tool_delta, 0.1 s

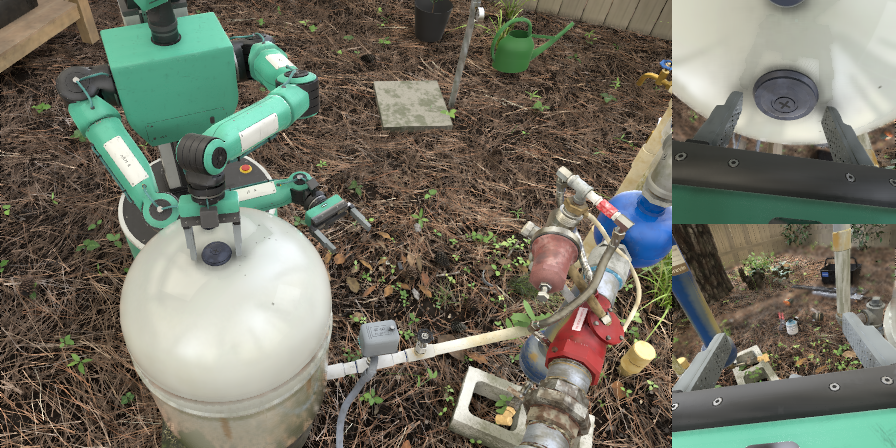R 77 1075 904, 64 7 -76, -77 1 -64, 110. L -209 866 682, 5 94 -34, 99 0 17, 78. Camera 1731, 3 75 66, 100 -4 0

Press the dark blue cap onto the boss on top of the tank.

R500500500 L501500503500500500500
